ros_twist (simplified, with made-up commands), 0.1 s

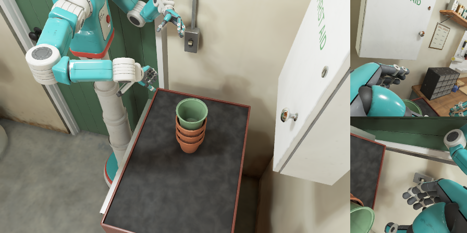R 307 -268 368, 61 7 -79, -35 92 -19, 34, tips 10 9 82, 14 53 83, 3 53 83, -8 53 80, -19 55 72. L 335 -102 457, -19 -94 -28, -96 24 -14, 63, tips 10 8 81, 14 -69 82, 3 -70 83, -8 -70 80, -19 -69 68. Camera 470 -858 1015, -9 59 -80, 99 15 0

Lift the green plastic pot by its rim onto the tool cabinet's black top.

right_twist: {linear: {x: 0.047, y: 0.015, z: -0.016}, angular: {x: 0.79, y: -0.11, z: -0.75}}
right_gripper: {position: 0.034}
right_thumb: {thumb_x: 0.000, thumb_y: 0.000, thumb_z: 0.000}
right_index: {index_x: 0.000, index_y: 0.000, index_z: 0.000}
right_middle: {middle_x: 0.000, middle_y: 0.000, middle_z: 0.000}
right_ring: {ring_x: 0.000, ring_y: 0.000, ring_z: 0.000}
right_little: {little_x: 0.000, little_y: 0.000, little_z: 0.000}
left_twist: {linear: {x: 0.000, y: 0.000, z: 0.000}, angular: {x: 0.00, y: 0.00, z: 0.00}}
left_gripper: {position: 0.063}
left_thumb: {thumb_x: 0.000, thumb_y: 0.000, thumb_z: 0.000}
left_index: {index_x: 0.000, index_y: 0.000, index_z: 0.000}
left_middle: {middle_x: 0.000, middle_y: 0.000, middle_z: 0.000}
left_ring: {ring_x: 0.000, ring_y: 0.000, ring_z: 0.000}
left_little: {little_x: 0.000, little_y: 0.000, little_z: 0.000}
